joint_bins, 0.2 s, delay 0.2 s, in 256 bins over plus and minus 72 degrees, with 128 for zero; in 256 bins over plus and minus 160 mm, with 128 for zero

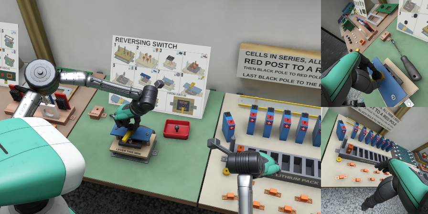R joints 73 65 -39 109 -113 89 -147, 535 -309 1069, 0 0 -100, 100 0 0, 96, tips 15 -12 123, 21 106 124, 4 106 125, -13 107 122, -28 104 102. L joints 128 23 -123 89 105 -106 158, 500 178 979, 0 0 -100, 25 -97 0, 11, tips 15 -28 124, 15 -64 125, 7 -44 69, -10 -40 61, -21 -40 55. Torso joints 224. Base. Camera -41 -550 1926, 50 52 -69, 68 -73 -5

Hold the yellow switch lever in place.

128 128 128 128 128 128 128 255 128 128 128 128 128 128 128 128 128 128 128 128 128 128 128 133 139 126 145 110 143 99 0 128 128 128 128 128 128 128 128 128 128 127 127 128 127 127 128 128 128 128
